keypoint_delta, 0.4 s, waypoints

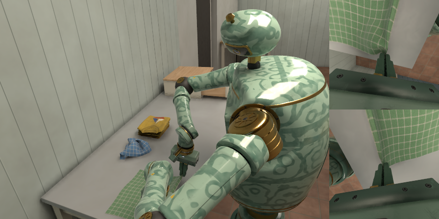R 12 716 840, -13 99 4, -89 -13 43, 2. L -91 713 621, -12 99 9, 88 15 -46, 2. Base. Camera 1558, -4 43 90, 100 9 0

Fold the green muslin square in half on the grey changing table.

R475455511521499490529504487 L476455512521500488528506484 B500500500
